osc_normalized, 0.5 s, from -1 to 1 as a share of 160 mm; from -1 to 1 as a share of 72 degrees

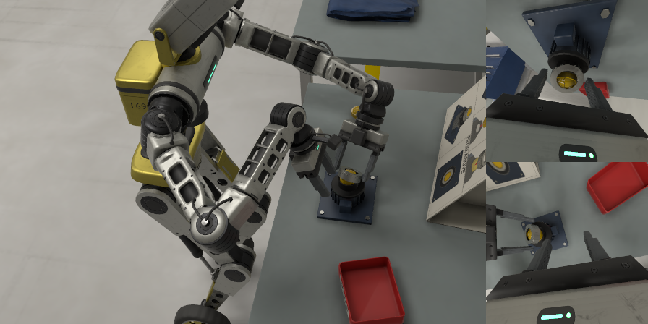R 441 -211 179, 41 -2 -91, -6 -100 0, 62. L 485 -98 94, -23 -58 -79, 93 -36 -1, 72. Base. Camera 596 -1172 1315, -24 64 -73, 97 24 -11

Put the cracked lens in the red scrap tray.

[0.000, 0.000, 0.000, 0.000, 0.000, 0.000, -0.13, -0.016, -0.030, -0.047, 0.000, 0.000, 0.000, 0.12, 0.000, 0.000, 0.000]
